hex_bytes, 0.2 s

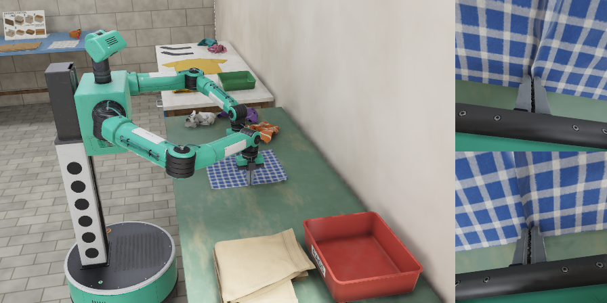R 69 955 1617, 1 100 -1, 99 -1 17, 2. L 27 955 1901, 0 100 0, -99 0 -15, 2. Base. Camera 968, -1 45 89, 100 3 0

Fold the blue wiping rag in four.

7FC8047CE800800800FD07FD8027CD800800800FD8800800800
